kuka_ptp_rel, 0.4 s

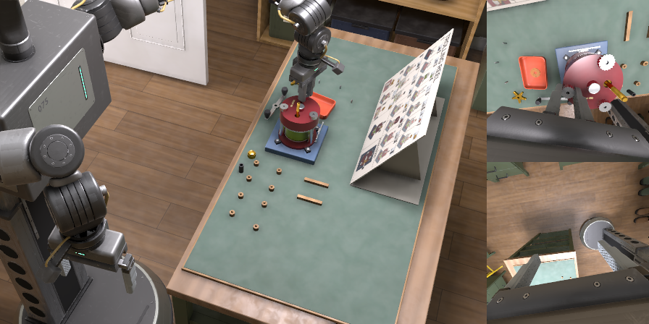R joints 158 37 -141 107 -78 46 -135, 440 -371 458, 0 0 -100, -99 -10 0, 110. L joints 107 51 -125 78 -71 15 96, 550 505 161, 0 0 -100, -34 -94 0, 22. Torso joints 846. Base. Camera 868 -813 1418, -23 61 -76, 93 37 2

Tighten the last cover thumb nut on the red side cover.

R: PTP_REL {A1 0.09, A2 -0.14, A3 -0.09, A4 -0.28, A5 -0.14, A6 0.20, A7 -0.30}
L: PTP_REL {A1 1.77, A2 -0.84, A3 -3.61, A4 0.39, A5 2.26, A6 1.67, A7 -48.93}
L: GRIP(13.1)
SET_torso({t1 -1.6})
